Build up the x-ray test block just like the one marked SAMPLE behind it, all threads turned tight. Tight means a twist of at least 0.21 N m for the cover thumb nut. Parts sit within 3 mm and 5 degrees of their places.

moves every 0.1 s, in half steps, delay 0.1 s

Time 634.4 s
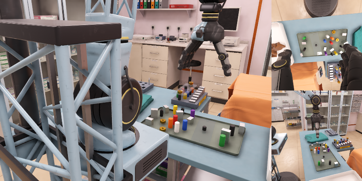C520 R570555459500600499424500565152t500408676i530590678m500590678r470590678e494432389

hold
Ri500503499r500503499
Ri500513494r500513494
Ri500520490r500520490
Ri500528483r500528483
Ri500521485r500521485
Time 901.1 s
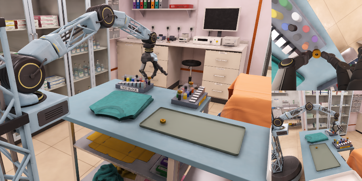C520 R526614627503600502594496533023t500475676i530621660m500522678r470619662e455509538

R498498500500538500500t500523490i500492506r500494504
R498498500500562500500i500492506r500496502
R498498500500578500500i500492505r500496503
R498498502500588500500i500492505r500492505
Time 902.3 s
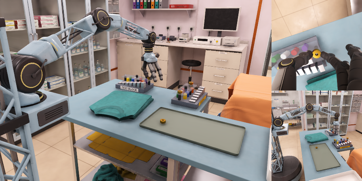C520 R526614627504600497558495419021t500476675i530596676m500521678r470599675e449515544

R502498500500536500500r500497501
R502500500500536500500
R502500500500538502500r500496501
R502500500500538502500
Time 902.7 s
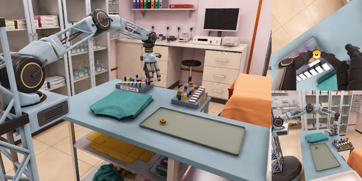C520 R526614627503600496536495407021t500476675i530595676m500521678r470596675e449517545

R502500500500538500500
R500498498500538500500
R502500500500538500500
R502500500500538500500
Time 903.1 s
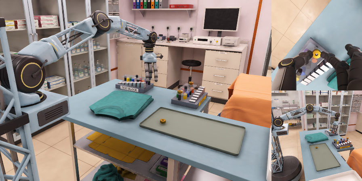C520 R526614627502600496510496401021t500476675i530595676m500521678r470594676e449519546

R500498498500538500500
R500500498500538500500
R502500500500538500500
R502500500500538500500
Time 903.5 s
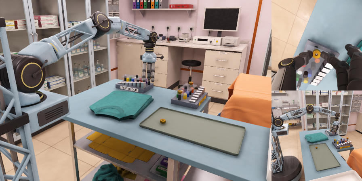C520 R526614627501600495484496401021t500476675i530595676m500521678r470594676e449520546

R502500498500528502500
hold
hold
hold
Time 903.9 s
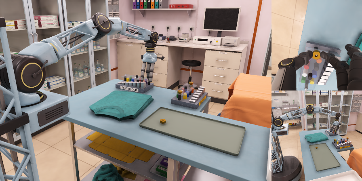C520 R527614627500600495469495405021t500476675i530595676m500520678r470594676e450522546

Rt500514495m500478491
Rt500502499m500496499
Rt500499500m500501500
hold
R496500503t500500499
Rt500500499m500500499
Rt500496500i500504498m500504500r500504498
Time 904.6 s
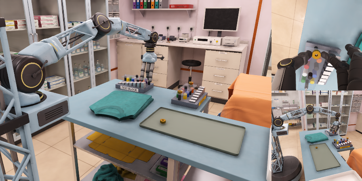C520 R526614627500600495469495405026t500473675i530595676m500523678r470594676e450522546

Rt500494501i500514492m500507500r500516492
Rt500494501i500517491m500508500r500520489
Rt500497501i500516490m500504500r500516490
R501490496500498500500t500499500i500513491m500501500r500515489
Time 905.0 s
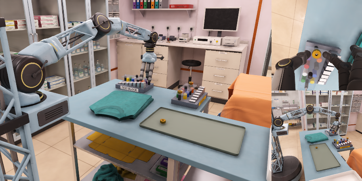C520 R526614627500600495469495405038t500468676i530609668m500530678r470610668e450522547

R501466492500492500500t500501500i500512491m500499500
R502448475500480498500
R503456447500466498500i500506495r500504497
R503472420500456500500r500503498
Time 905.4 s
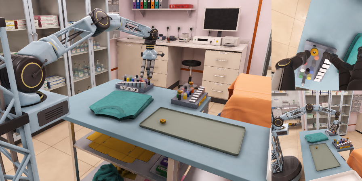C520 R527607624501600495478496402038t500469676i530623659m500530678r470622659e448516545

R504486400500448500500
R507490385500440500500
R507496373498434498500
R508498365498430498500
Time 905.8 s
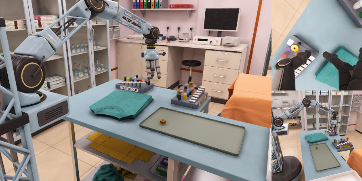C520 R528604604502600497517497401037t500469676i530625657m500529678r470625657e444495537

R507500361498426498500
R509498359498426498500
R509498357498426500500
R509500359498426500500
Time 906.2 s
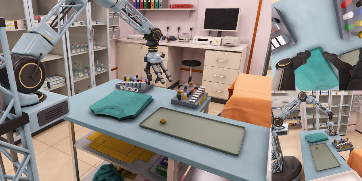C520 R530604575505600498563496423037t500469676i530625657m500529678r470625657e445476522

R511500358498424498500
R511500358498426498500
R509498359496426501500
R509498361496428501500
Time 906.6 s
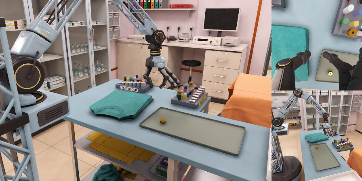C520 R532604547506600500594495465037t500469676i530625657m500529678r470625657e449463503

R510498365498428500500
R509500371498432500500
R509500373498434500500
R509510381498436500500
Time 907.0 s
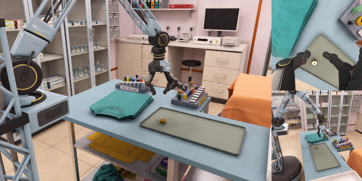C520 R534604520505600502599495514037t500469676i530625657m500529678r470625657e454455484

R507518385498438500500
R507538397498440500500
R507562422498442500500
R504576451498448500500
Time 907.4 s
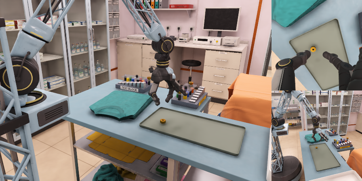C520 R535610497504600503583495555037t500469676i530625657m500529678r470625657e459453468

R502568475498460500500
R501546492498476500500
R500520498500490500500
hold
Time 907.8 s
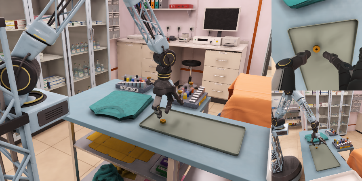C520 R535622493502600503567496574037t500469676i530625657m500529678r470625657e469459463

R500498500500500498500
hold
R500500502500500500500
hold
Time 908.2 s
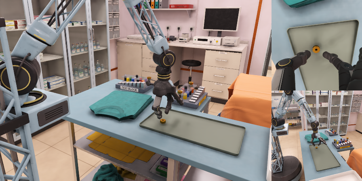C520 R535622493503600503567496574037t500469676i530625657m500529678r470625657e469459464

hold
R498520500
R498538500498502500500
R498546500
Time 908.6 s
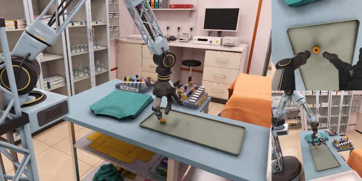C520 R535624493503600503567496574037t500469676i530625657m500529678r470625657e470460464

R500536502t500502500m500499500
R500522500t500505500m500495500
hold
R500502500t500505500m500495500
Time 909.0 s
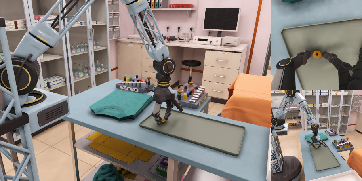C520 R535631493502600502567497574030t500472676i530625657m500526678r470625657e474464466

Rt500505500m500495500
Rt500505500m500495500
Rt500501500m500499500
Rt500505498i500497503m500492497r500499501
R500486500500494500500t500510496i500493506m500483494r500495504
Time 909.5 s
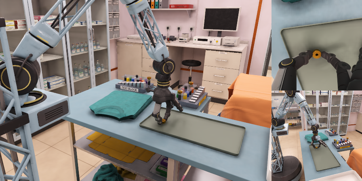C520 R535631493503600502567497574025t500475676i530625657m500524679r470625657e474464466

R500460502500484500500t500514494i500493506m500478491r500491508
R497422507500466500500t500513495i500492506
R493392517500448500500t500514495i500492506m500478491r500492506
R486384541500436500500i500492506m500478492r500492506
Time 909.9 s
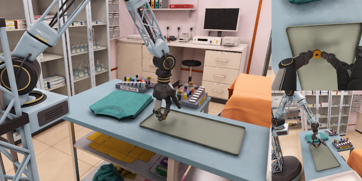C520 R535623493502600503558496581022t500477675i530617663m500522678r470617663e470460463

R475396571498430500500i500492505r500492505
R464428601498428500500i500492505r500493505
R459464622498426502500i500492505r500495503
R457490631500428502500i500492505r500495503
